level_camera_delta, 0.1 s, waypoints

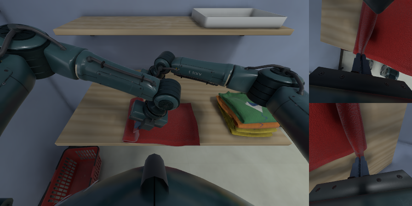R -54 374 453, -44 85 28, -89 -45 -1, 3. L -59 374 257, -44 88 18, 90 45 -1, 4. Base. Head 0 45. Camera 1255, 0 71 71, 100 0 0

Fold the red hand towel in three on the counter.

R510515500500500507497 L510515500497499507496 B500499500 E501499
